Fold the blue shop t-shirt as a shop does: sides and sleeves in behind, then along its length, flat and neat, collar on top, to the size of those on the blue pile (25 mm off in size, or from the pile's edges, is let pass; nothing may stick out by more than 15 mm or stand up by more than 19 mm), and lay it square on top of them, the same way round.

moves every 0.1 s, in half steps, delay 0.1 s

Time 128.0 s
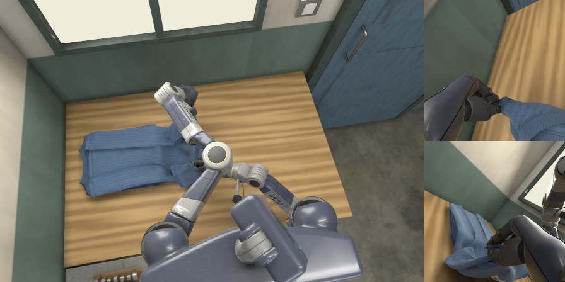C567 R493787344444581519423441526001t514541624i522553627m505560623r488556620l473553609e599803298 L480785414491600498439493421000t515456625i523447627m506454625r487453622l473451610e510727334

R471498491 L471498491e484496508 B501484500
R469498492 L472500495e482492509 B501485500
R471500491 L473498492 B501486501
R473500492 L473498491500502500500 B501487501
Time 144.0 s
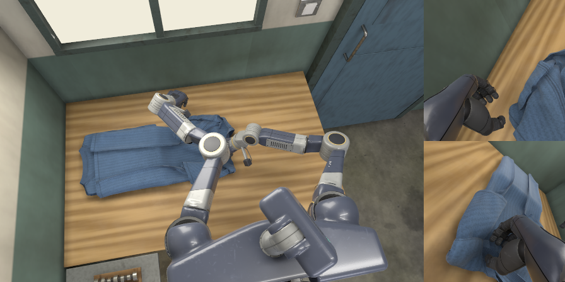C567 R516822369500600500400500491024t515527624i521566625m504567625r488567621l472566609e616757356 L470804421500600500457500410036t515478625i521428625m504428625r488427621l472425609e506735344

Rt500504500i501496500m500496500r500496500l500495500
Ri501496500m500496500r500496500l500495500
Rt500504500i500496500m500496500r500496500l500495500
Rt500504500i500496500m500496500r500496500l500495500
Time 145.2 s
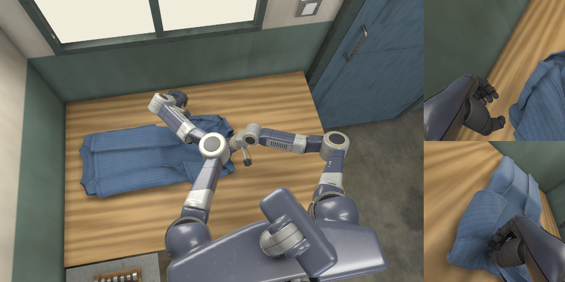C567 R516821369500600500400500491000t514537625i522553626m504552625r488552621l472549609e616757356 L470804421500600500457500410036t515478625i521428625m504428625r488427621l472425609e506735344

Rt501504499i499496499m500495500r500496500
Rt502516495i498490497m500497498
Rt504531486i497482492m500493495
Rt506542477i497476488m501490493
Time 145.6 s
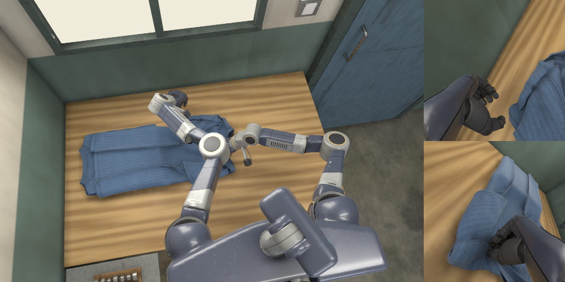C567 R516821368500600500400500491000t514539626i522552626m504550626r488547621l472549609e616757356 L470804421500600500457500410036t515478625i521428625m504428625r488427621l472425609e506735344

hold
hold
hold
hold
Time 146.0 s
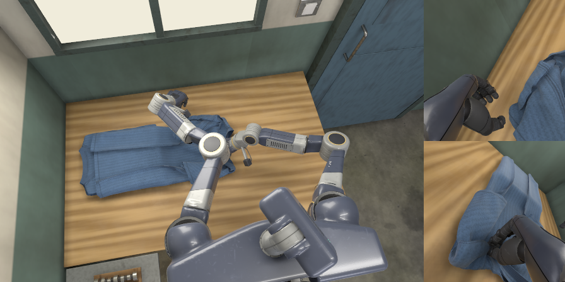C567 R516821368500600500400500491000t514541625i522552626m508551625r488547621l472549609e616757356 L470804421500600500457500410036t515478625i521428625m504428625r488427621l472425609e506735344

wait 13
Rm497489494
hold
hold
R501496498
R506492498501500504500
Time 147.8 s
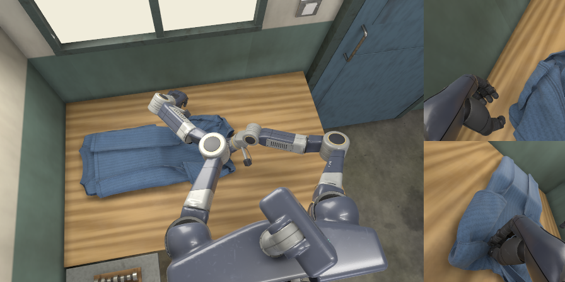C567 R516821369500600500400500491000t513541625i522552626m505551626r488547621l472549609e616757356 L470804421500600500457500410036t515478625i521428625m504428625r488427621l472425609e506735344

R510484499500500506500
R512478499500500508500e524500490
R518472497501500512500e531500486
R522472498500500515500
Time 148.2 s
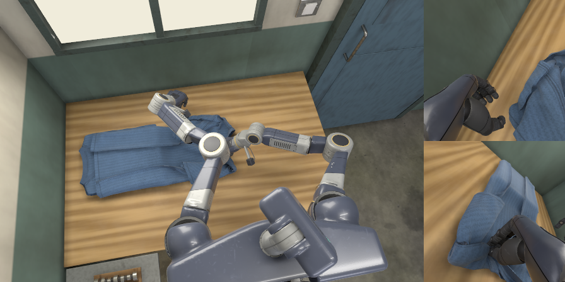C567 R518818369496600500400496491000t513541625i522552626m505551626r488547621l472549609e619757354 L470804421500600500457500410036t515478625i521428625m504428625r488427621l472425609e506734344

R527480499498500515500
R529490499496500517500 L499498498
R529496499499500519500
R529500501499500519500
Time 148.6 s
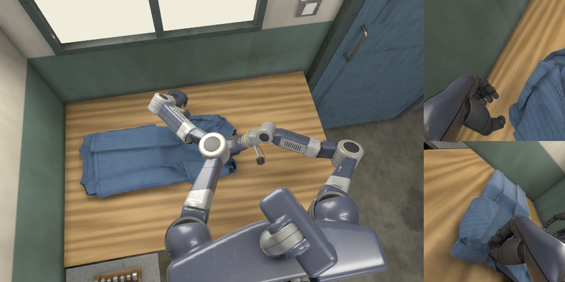C567 R523814369484599498402483492000t513541625i522552626m505551626r488547621l472549609e628761347 L470804421500600500457500410036t515478625i521428625m504428625r488427621l472425609e506735344

R531500500498500517500
R531500500498500517500
R531500500499500519500e521534453
R531502500499500519500
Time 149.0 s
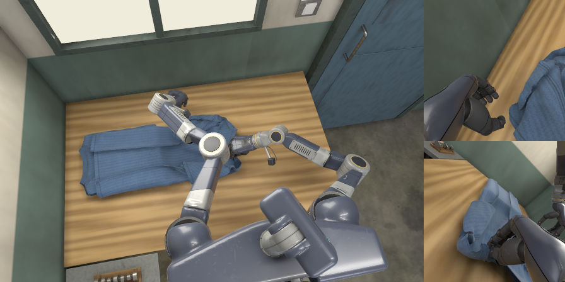C567 R530814369468595497406468492000t513541625i522552626m505551625r488547621l472549609e637772334 L470804421500600500457500410036t515478625i521428625m504428625r488427621l472425609e506735344

R531506500498500517500
R529510501498500517500
R527514499498500517500
R527518499498500515500
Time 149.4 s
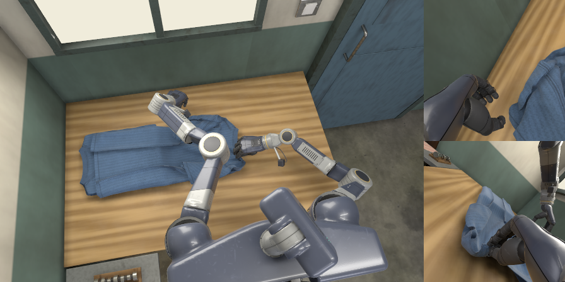C567 R535815369456590497410456492000t513541625i522552626m505551625r488547621l472549609e638778326 L470804421500600500457500410036t515478625i521428625m504428625r488427621l472425609e506735344

R523518500499500513500
R516516500499500511500
R510510499
R506506498499500502500
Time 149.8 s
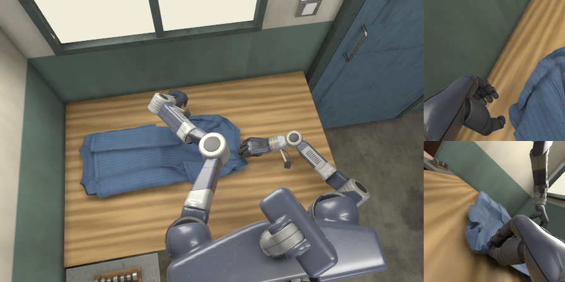C567 R540819370447585496416447493000t513541625i522552626m505551625r488547621l472549609e637784318 L470804421500600500457500410036t515478625i521428625m504428625r488427621l472425609e506735344

R504502499501500502500
hold
hold
hold
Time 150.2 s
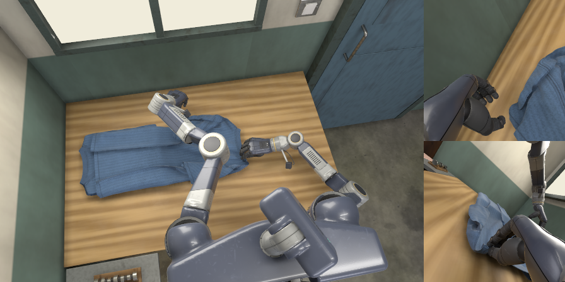C567 R541820370446584495416445493000t513541625i522552626m505551625r488547621l472549609e637785317 L470804421500600500457500410036t515478625i521428625m504428625r488427621l472425609e506735344

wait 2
R501498498t506534482i497479490m500492495r499502501l500502501
R504496499t504514493i499497498m499504498r499511501l498510501 L499500498
R506496498t502489500i499513500m499515500r499521501l499521501 L499502498
R508496500t501479500i499518500m499518500r500522500l501523500e505492505 L499504498
R508496500t501475501i499519499m500517501r501514499l502515499 L499506498
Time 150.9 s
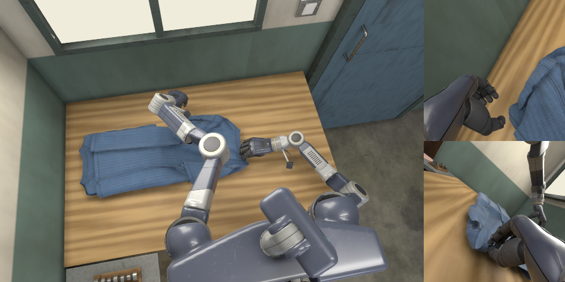C567 R542819370446584495416445493006t515539623i521559626m504560625r487562623l470564611e637785317 L470804421500600500457500410036t515478625i521428625m504428625r488427621l472425609e506735344

R508496500t500485500i500511499m500509500r501507499l502507499 L499508496
R506496498t500496500i500503499 L499510496
R506496498 L499512498
R506496498 L499512498
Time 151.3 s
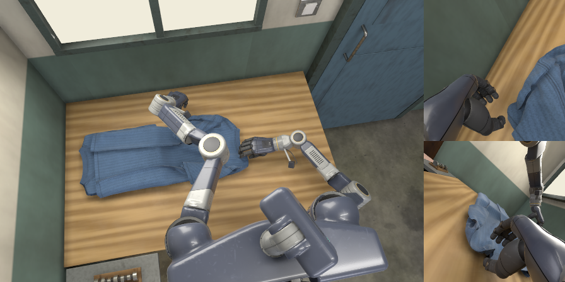C567 R544819370446584495416445493038t515520624i521573625m504573625r488573622l473575610e638784317 L470806421500600500457500410036t515478625i521428625m504428625r488427621l472425609e506736344

R506496498t500501500 L499512496
R504494499 L499510496
R504490499499500498500 L499510498
R504482499501500496500 L499512498
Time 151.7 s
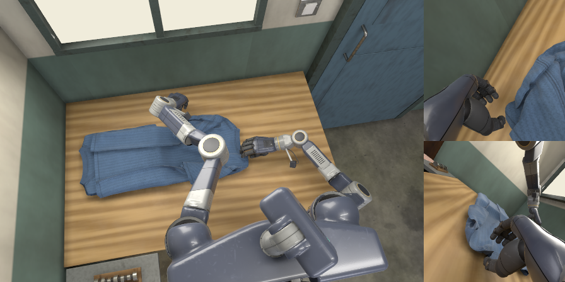C567 R545818371446584495416446493036t515521624i521573625m504573625r488573622l473575610e639783316 L470809421500600500457500410036t515478625i521428625m504428625r488427621l472425609e505738344

R506474500500500494500 L499512498
R506470500500500492500 L499512498
R504466499502500491500 L499512498
R501464498501500489500e516466523 L499512496
